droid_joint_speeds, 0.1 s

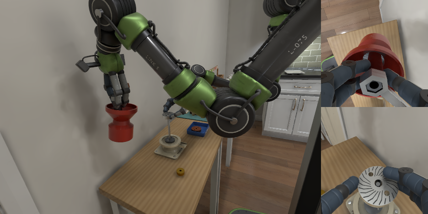R joints -17 -1 114 53 -86 48, 522 50 195, 64 51 -58, 69 -71 13, 40, tips 0 -29 145, 12 19 144, -12 37 147. L joints 14 30 111 28 -108 153, 595 300 327, 0 0 -100, 87 -49 0, 14, tips 0 18 144, 12 -14 146, -12 -13 146. Torso joints 731. Camera 314 666 462, 35 -87 -34, -94 -34 -8

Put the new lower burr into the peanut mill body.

[0.00, -0.08, -0.28, 0.03, 0.21, -0.29, 0.80, 0.000, 0.000, 0.000, 0.000, 0.000, 0.000, 0.000, 0.000, 0.000, 0.00, 0.00, 0.00, 0.00, 0.00, 0.00, 1.00, 0.000, 0.000, 0.000, 0.000, 0.000, 0.000, 0.000, 0.000, 0.000, 0.000]
